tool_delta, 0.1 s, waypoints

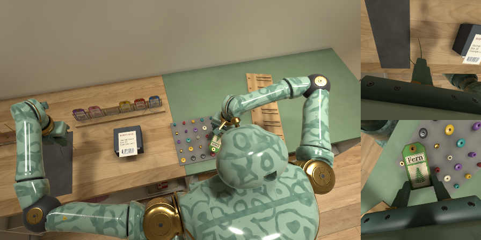R 197 874 445, -7 100 -3, -90 -5 43, 49. L -424 778 351, 6 100 0, 100 -6 6, 0. Base. Camera 964, 2 86 51, 100 -2 0

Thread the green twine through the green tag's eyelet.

R523534500492504539491 L501546489496499503500 B500499500
